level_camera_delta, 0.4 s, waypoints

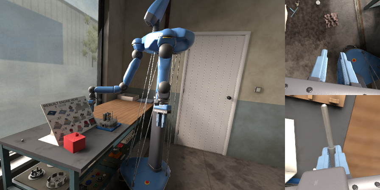R -499 444 1362, 0 100 0, -3 0 100, 14. L 134 301 759, -1 98 -18, -74 11 66, 24. Base. Camera 527, 1 17 99, 100 -8 0

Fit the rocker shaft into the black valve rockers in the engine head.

R582471491500448500487 L500500500 B500500500
